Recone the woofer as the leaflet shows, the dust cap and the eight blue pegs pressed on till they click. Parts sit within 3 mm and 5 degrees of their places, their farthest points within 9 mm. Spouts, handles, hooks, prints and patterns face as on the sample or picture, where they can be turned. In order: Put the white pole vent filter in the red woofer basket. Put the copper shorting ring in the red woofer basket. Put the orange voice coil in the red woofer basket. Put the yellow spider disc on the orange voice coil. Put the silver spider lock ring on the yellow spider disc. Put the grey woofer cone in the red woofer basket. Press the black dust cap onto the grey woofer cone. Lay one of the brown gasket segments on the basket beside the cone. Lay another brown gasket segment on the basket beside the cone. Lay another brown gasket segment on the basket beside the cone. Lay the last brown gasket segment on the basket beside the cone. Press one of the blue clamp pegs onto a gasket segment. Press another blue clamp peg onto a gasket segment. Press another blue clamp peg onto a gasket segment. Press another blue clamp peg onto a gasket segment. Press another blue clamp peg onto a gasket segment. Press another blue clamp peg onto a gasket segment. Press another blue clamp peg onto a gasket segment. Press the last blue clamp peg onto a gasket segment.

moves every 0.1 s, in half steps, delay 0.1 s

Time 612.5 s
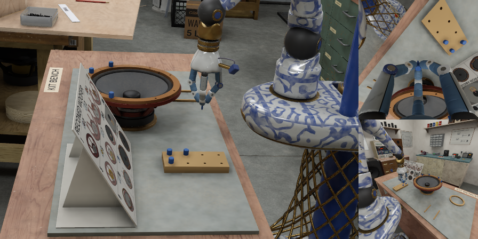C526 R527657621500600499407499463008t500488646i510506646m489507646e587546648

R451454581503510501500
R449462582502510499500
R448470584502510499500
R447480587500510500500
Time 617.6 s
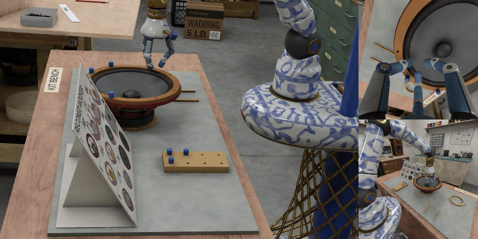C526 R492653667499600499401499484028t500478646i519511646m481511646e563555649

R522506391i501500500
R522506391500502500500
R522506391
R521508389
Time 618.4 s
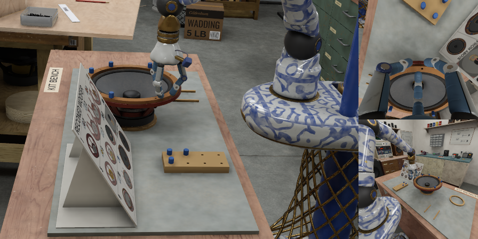C526 R502656617499600500401499485029t500478647i520511647m481511647e574557631

R519544405
R518562417
R513580436
R508590458
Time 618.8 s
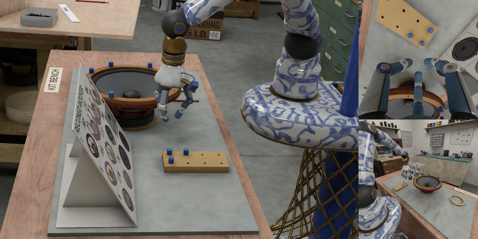C526 R506665599499600500401500485029t500478647i520511647m481511647e573563623

R505580481
R502562495
R499544503
R498532501
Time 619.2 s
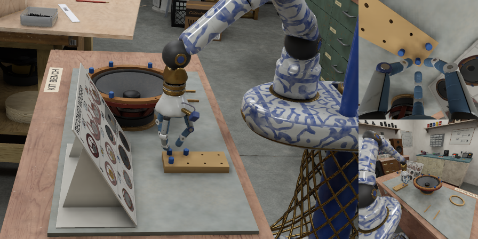C526 R507683593500600500401500485029t500478647i520511647m481511647e568572615

R500518500
R500504500500500500500
R501498502
hold
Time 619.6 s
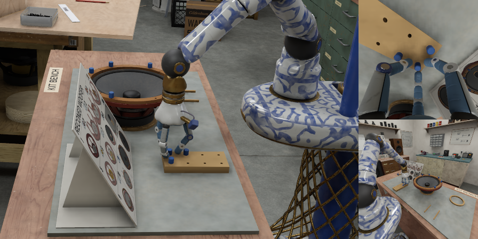C526 R507686593500600500401500485029t500478647i520511647m481511647e567573615

Rt500503500i498499500m502499500
Rt500505500i496498500m504498500
Rt500505500
Rt500505500i496497500m504497500
Rt500505500i496497500m504497500
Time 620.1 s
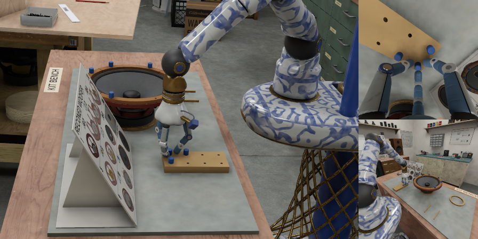C526 R507686593500600500401500485022t500482647i517510647m484510647e567573615

Rt500505500i496497500m504497500
Rt500505500i495498500m505498500
Rt500503500i495498500m505498500
Rt500501499i498500499m502499499
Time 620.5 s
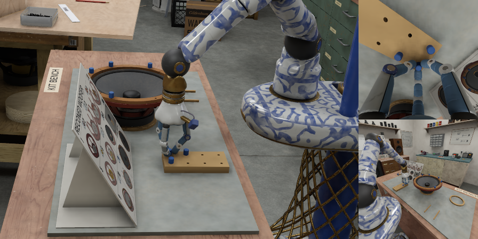C526 R507686593500600500401500485013t500487647i513507647m487507647e567573615

Rt500509495i489494493m511493493
Rt500517490i480488486m520488485
Rt500522487i474485481m526485480
R500498500t500521488i475486482
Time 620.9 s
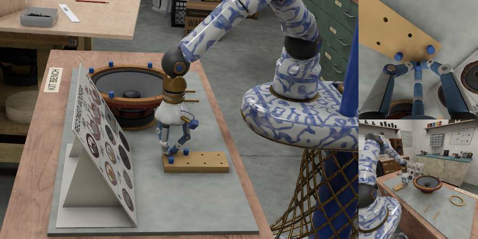C526 R507686593500600500401500485009t500488646i511506646m489506646e567573615

R500486500t500520488m525486482
R500474500
R499464503e514486503
R497460508
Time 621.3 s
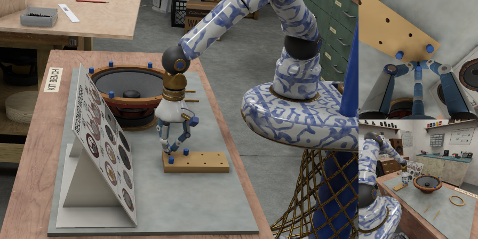C526 R507683593499600500401499485008t500489646i511506646m489506646e568571616

R489450526500502500500
R482440546500504500500
R477434559500506500500
R476436566502506499500
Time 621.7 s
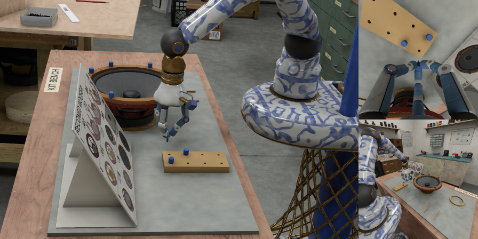C526 R504671600499600499401499487008t500489646i511506646m489506646e570564622

R475438571502506499500
R472440574500506500500
R473446572500506500500
R474454567
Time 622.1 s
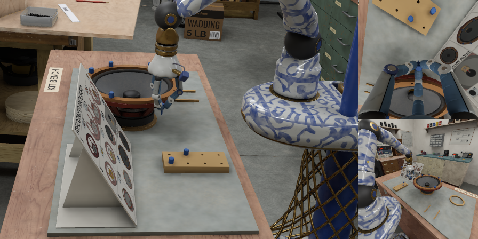C526 R499659613499600500400499491008t500489646i511506646m489506646e570559629

R480474552502502499500
R487492536
R492500518
R498500505
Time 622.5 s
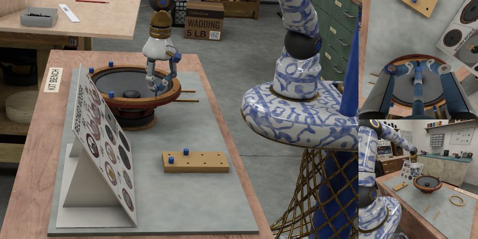C526 R495653625499600500400499493008t500489646i511506646m489506646e569557634

hold
hold
R502502499
R504506500498500501500
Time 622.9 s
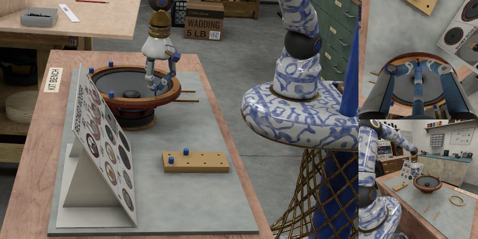C526 R495653625499600500400499493008t500489646i511506646m489506646e569557635

R504508500
R503510501
R500512500m524485482
R500512500
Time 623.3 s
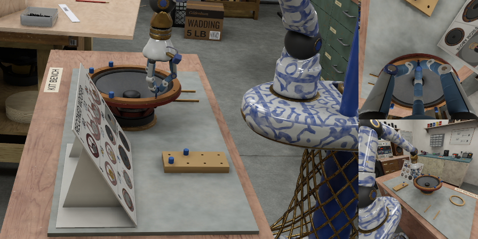C526 R495655626499600499400499493008t500489646i511506646m489506646e569557635

R500510500499500503500
R500510500
R500512500500500500500
R500514500e495510489
